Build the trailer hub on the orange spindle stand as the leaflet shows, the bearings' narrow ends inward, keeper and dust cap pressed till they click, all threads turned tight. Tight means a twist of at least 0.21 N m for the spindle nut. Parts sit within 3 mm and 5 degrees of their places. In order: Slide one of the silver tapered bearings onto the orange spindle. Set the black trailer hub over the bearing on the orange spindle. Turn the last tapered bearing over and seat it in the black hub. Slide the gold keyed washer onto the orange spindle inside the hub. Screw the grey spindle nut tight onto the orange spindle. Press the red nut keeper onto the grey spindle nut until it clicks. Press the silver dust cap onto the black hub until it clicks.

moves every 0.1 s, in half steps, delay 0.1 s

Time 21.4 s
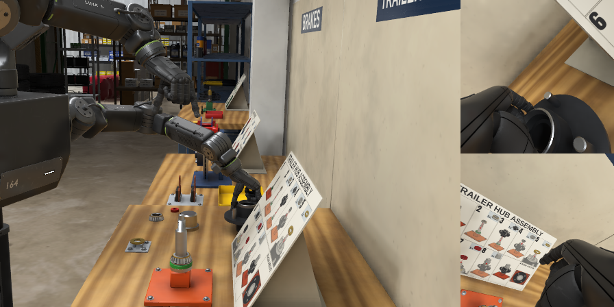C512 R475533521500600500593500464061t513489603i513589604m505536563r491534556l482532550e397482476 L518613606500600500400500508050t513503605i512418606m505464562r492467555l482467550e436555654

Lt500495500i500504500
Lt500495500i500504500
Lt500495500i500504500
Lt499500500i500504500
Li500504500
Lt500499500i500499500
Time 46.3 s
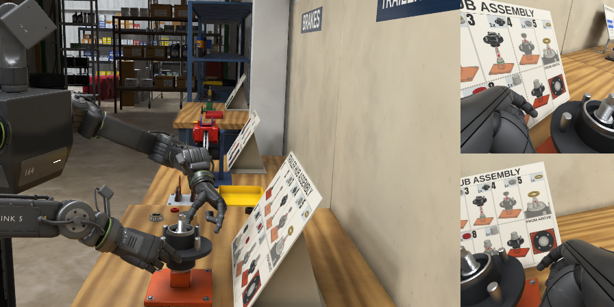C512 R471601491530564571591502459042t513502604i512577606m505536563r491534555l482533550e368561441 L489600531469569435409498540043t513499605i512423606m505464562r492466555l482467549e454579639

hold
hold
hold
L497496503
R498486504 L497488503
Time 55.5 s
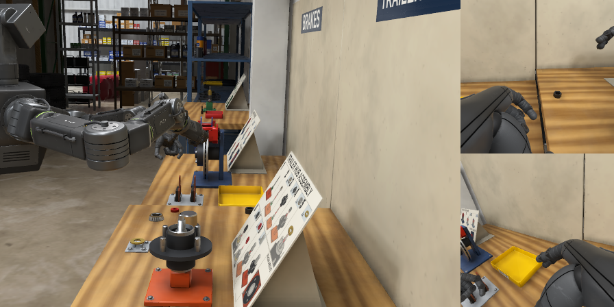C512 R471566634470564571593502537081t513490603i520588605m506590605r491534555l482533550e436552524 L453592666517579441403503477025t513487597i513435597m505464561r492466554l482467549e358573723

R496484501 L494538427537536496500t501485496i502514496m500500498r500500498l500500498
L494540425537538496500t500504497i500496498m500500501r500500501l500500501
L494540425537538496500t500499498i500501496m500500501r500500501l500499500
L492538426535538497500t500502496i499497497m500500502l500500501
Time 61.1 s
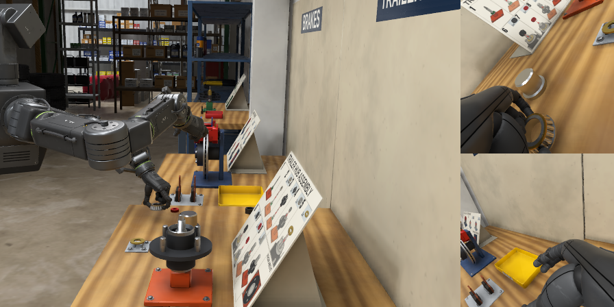C512 R471564633466559573592507538066t513500606i520579606m505578605r491534556l482533550e436552524 L450619625506599491412510547026t513487591i513434591m505462553r492466548l482466544e380574700

R506490489511502522500t500499499i500498500 L519422516459500473500
R507490486513502523500t500503500i500498500 L519424516457500474500e467512537
R507488486514502525500t500508501i500496501m500495500r500500499l500500499 L519426514457500474500e468512532
R507490484514500525500t501524499i499488500m500487498r500500497l501500498 L519426514457500474500e470514527
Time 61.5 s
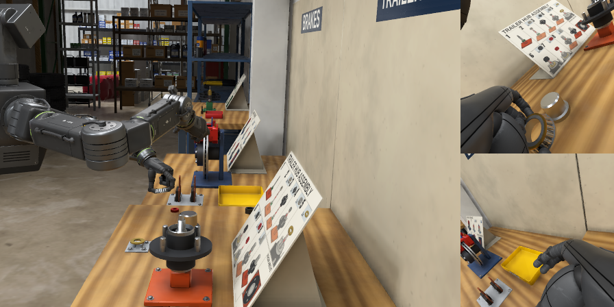C512 R473562631459550577591516538062t513502605i520576606m505576606r491534556l482533550e435552523 L454607627519593469415532543026t513487591i513434591m505462553r491465547l482465543e375576706

R507490486512500525500t500499500i500501500m500500499r500500499l501500500 L519426516457498472500e472516522
R507490486512500525500t500509499i500496500m500497500r500500499l500500499 L519426516457498472500e474518517
R507488486514500525500t499488499i501506499m500508501r500500502l500500501 L519426516457498472500e478518511
R507490486514500525500r500500501 L519426516457500472500e483516507
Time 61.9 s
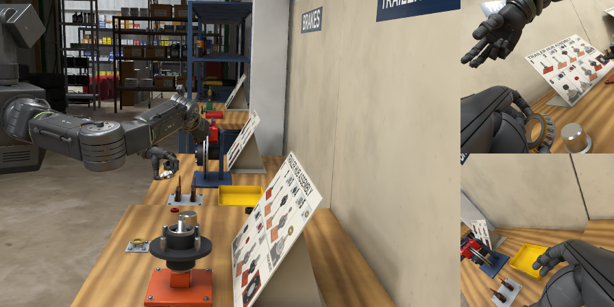C512 R474560629453538580588526539048t513511605i520572606m505572605r492534554l482533549e434552522 L458594629532579449421553532026t513487591i513434591m505462553r491465547l482465543e371579710

R507490486514500525500m500505500 L520430513457500474500e490514502
R507490486512502525500 L520428513457500472500e494510500
R507490486512502525500 L520428513457498472500e497506499
R506490487512500525500 L520428513457498472500e504498499
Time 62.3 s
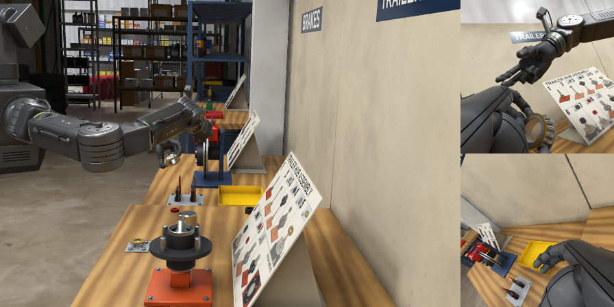C512 R476559627449525582584535541062t512502604i520576605m505577605r492534555l482533550e434553521 L462582630543560432430570518026t513487591i513434591m505462553r491465547l482465543e369580710

R504490488514500525500 L520428513457500474500e509494494
R503490490514500525500 L520430512459500473500e513494490
R503490492514502525500 L520430512457500474500
R500490496513500523500 L520430512457498472500
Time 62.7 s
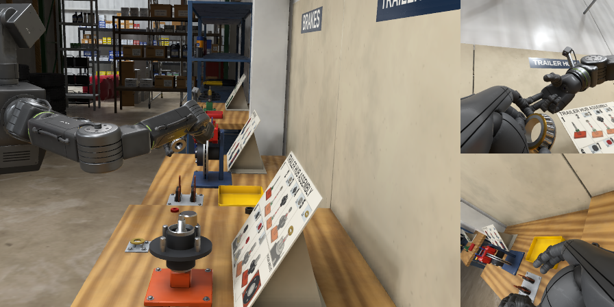C512 R477557625447512584579544544062t512502604i520576605m505577605r492534555l482533550e433553520 L466571632550536421441581500026t513487591i513434591m505462553r491465547l482465543e371580709

R496490501511500522500 L522430513457498472500
R491492510509500518500 L519434510462498474500
R484494519508500514500 L516442509465500477500
R481496527 L511454506472500483500
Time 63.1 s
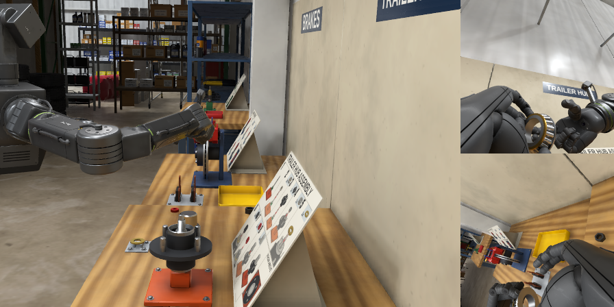C512 R476555626446501584574549546062t512502604i520576605m505577605r492534555l482533550e433554521 L470559633553511416453586482026t513487591i513434591m505462553r491465547l482465543e374580705

R476496531 L509466505478500487500
R477496533 L503478503
R476496531
R480498525 L498494501497498497500
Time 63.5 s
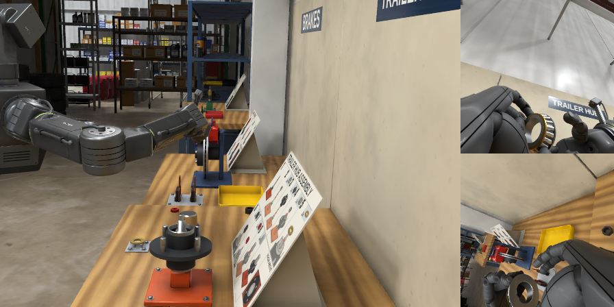C512 R473555631446499584573550547062t512502604i520576605m505577605r492534555l482533550e435555523 L471555634554501416458587474026t513487591i513434591m505462553r491465547l482465543e376580703

R484498519
hold
hold
hold
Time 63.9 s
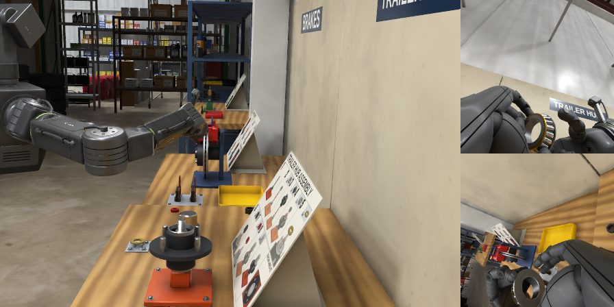C512 R472555633446499584573550547062t512502604i520576605m505577605r492534555l482533550e435555523 L471555634554500416458587473026t513487591i513434591m505462553r491465547l482465543e376581702

hold
hold
R496498501
L494496500
hold
R496498501
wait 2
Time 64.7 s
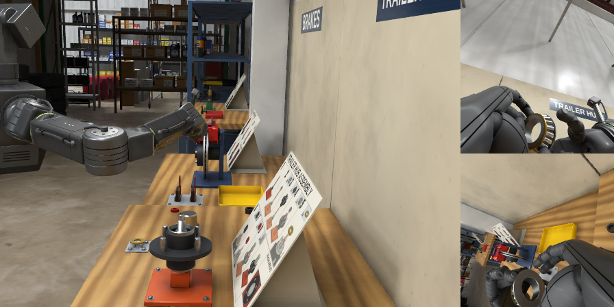C512 R471555633446499584573550547062t512502604i520576605m505577605r492534555l482533550e435555523 L471554634554500416458587473026t513487591i513434591m505462553r491465547l482465543e376581702

R496498501t500505500i500494500m500495500
hold
Rt500505500i500494500m500495500
Rt500505500i500495500m500495500
Rt500505500i500495500m500495500
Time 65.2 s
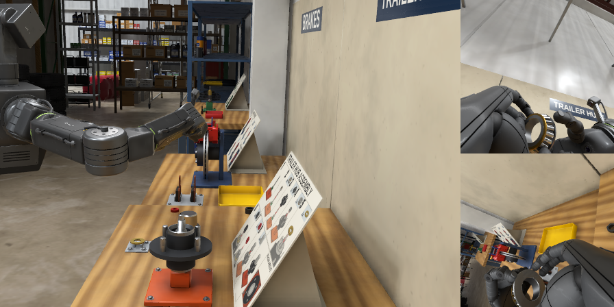C512 R471555634446499584573550547050t513507604i520569605m505571605r492534555l482533550e435555523 L471554634554500416458587473026t513487591i513434591m505462553r491465547l482465543e376581702

Rt500504500i500495500m500495500
Rt500499500i500495500m500495500
Rt500499500i499500500m500495500
Ri500501500m500495500
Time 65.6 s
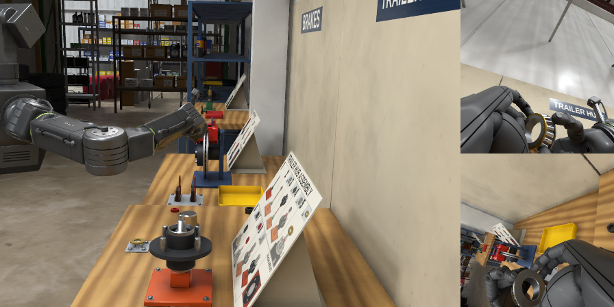C512 R471555634446499584573550547045t513508605i520566605m505564606r492534555l482533550e435555523 L471554634554500416459587473026t513487591i513434591m505462553r491465547l482465543e376581702

Rt500502500i500499500m500499500
Rt500509500i500495500m500497499r500500499l500500499
Rt501516498i499492499m500494498r500500497l500500498
Rt501519497i499490498m500491497l501500498
Rl501500498
Rt501519497i499489498m500489497r500500498l501501498
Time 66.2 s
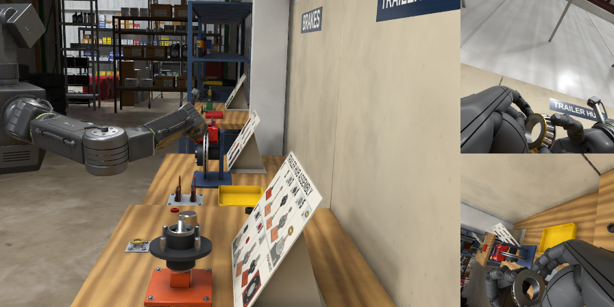C512 R471555634446499584573550547041t512511604i520565605m505564605r492534553l482533548e435555523 L471554634554500416458587473026t513487591i513434591m505462553r491465547l482465543e376581702

Rr500500498
Rt502519497m499490498r500500498l500500498
Rr500500498l500500498
hold
Rr500501498l500500498
hold
Lt500496499i500505499
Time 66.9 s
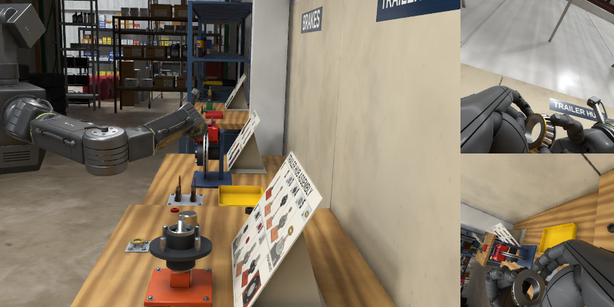C512 R471555634446499584573550547040t512511605i520564605m505563605r492534549l482533544e436555523 L471554634554500416458587473026t513487591i513434591m505462553r491465547l482465543e376581702

Lt501500500i500501500
Rr500501499l500501499 Lt499501500i500499500
Lt498502500i500498500
Li500497500
Lt500503501i500497501
